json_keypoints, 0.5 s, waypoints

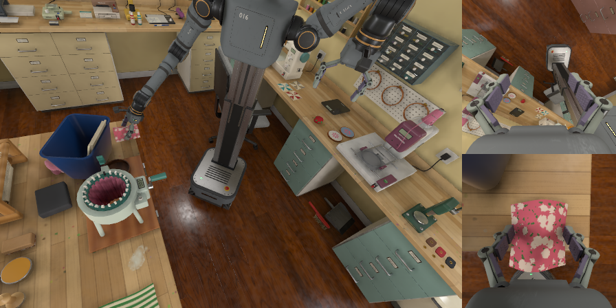R 419 -486 872, 35 -36 -86, -72 -70 0, 92. L 400 341 1442, 0 0 -100, 0 -100 0, 106. Camera 1027 166 1756, -64 -7 -77, -32 93 18
{"right": {"points": [376.9, -442.6, 975.2, 459.1, -446.9, 871.5, 379.1, -524.8, 871.5]}, "left": {"points": [400.3, 341.5, 1562.3, 400.4, 278.0, 1442.6, 400.4, 404.0, 1442.1]}}

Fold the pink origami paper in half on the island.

{"right": {"points": [373.8, -442.4, 975.3, 450.2, -451.9, 871.4, 380.7, -519.3, 871.5]}, "left": {"points": [402.0, 338.6, 1562.6, 402.1, 275.5, 1442.7, 402.1, 401.5, 1442.5]}}
